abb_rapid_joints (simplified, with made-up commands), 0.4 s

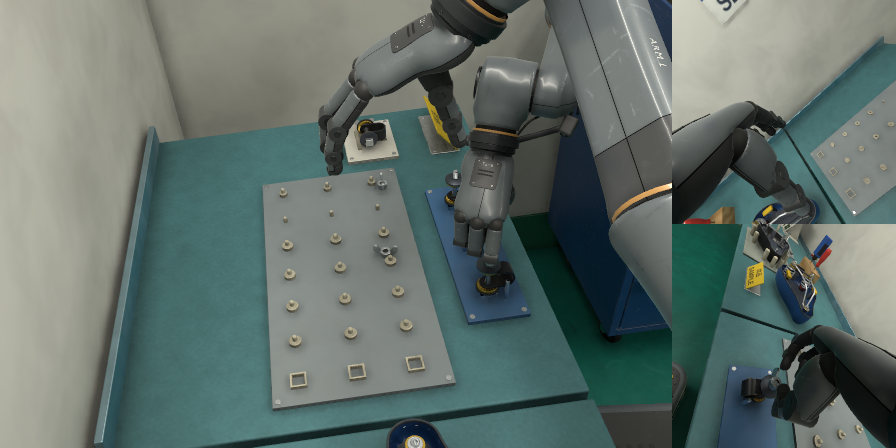R joints 16 53 -58 132 37 -53 4, 373 -37 86, 1 0 -100, 37 93 0, 9, tips 17 28 107, 25 64 109, 6 43 74, -13 40 66. L joints 53 54 -40 137 49 -104 75, 497 92 369, 0 0 -100, -100 0 0, 96, tips 17 13 122, 29 -106 123, 6 -107 125, -18 -107 121. Torso joints 744. Camera 516 642 753, 7 -75 -66, -100 -1 -8
T_ROB_R: MoveAbsJ [16.5,53.5,-58.2,132.5,37.1,-52.9,3.8], v10, fine, tool0;
T_ROB_R: g_MoveTo 8.8;
T_ROB_R: Set_thumb [16.8,28.2,107.4];
T_ROB_R: Set_index [25.5,63.6,109.3];
T_ROB_R: Set_middle [5.6,43.5,74.4];
T_ROB_R: Set_ring [-13.1,40.5,66.3];
T_ROB_L: MoveAbsJ [52.9,54.0,-40.3,136.7,48.9,-103.8,74.6], v10, fine, tool0;
T_ROB_L: g_MoveTo 96.0;
T_ROB_L: Set_thumb [17.0,12.7,122.0];
T_ROB_L: Set_index [29.1,-106.0,123.5];
T_ROB_L: Set_middle [5.6,-106.9,124.6];
T_ROB_L: Set_ring [-18.0,-107.0,121.0];
Set_torso [743.5];

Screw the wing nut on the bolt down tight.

T_ROB_R: MoveAbsJ [39.1,52.4,-63.3,120.4,86.4,-61.6,-53.7], v300, fine, tool0;
T_ROB_R: g_MoveTo 8.7;
T_ROB_R: Set_thumb [16.7,28.0,107.3];
T_ROB_R: Set_index [24.9,63.8,109.2];
T_ROB_R: Set_middle [5.6,43.5,74.3];
T_ROB_R: Set_ring [-13.2,40.5,66.4];
T_ROB_L: MoveAbsJ [52.8,54.1,-40.3,136.8,48.9,-103.8,74.6], v10, fine, tool0;
